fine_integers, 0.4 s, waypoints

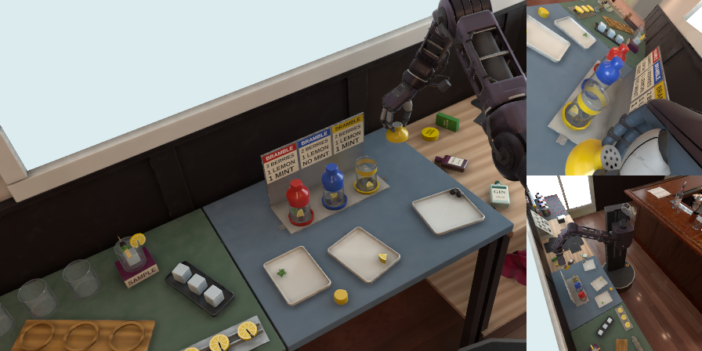R 92 -602 144, 0 -1 -100, 100 3 0, 21, tips 13 21 105, 20 53 105, 5 54 105, -9 35 47, -18 35 43. Base. Camera 627 408 966, -11 -76 -64, -95 27 -14
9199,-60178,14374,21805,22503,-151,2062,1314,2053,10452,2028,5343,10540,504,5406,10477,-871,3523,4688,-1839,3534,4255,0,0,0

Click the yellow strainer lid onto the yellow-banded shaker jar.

17617,-55910,15648,21083,23306,6,565,1452,3411,10136,1890,4639,10353,522,4932,10296,-897,3543,4665,-1808,3542,4236,1,-4,1
